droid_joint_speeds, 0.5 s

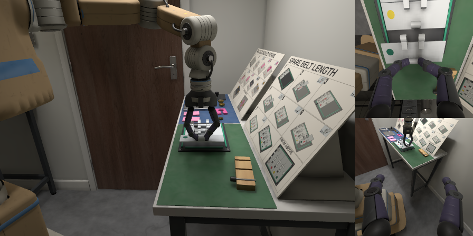R joints 33 59 -31 145 -50 -6 168, 313 -99 242, 27 85 -46, 96 -29 4, 126, tips 0 -74 146, 0 74 147. L joints 93 52 -111 83 -70 3 -39, 416 425 55, 0 0 -100, 95 32 0, 14, tips 0 15 145, 0 -15 146. Torso joints 571. Camera 623 -167 347, -41 84 -34, 91 42 -6

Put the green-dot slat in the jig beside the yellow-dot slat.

[0.00, 0.00, 0.00, 0.00, 0.00, 0.00, 0.00, 0.00, 0.000, 0.000, 0.000, 0.000, 0.000, 0.000, -0.04, 0.05, -0.03, -0.11, 0.07, 0.01, -0.14, 1.00, 0.000, 0.000, 0.000, 0.000, 0.000, 0.000, 0.000]
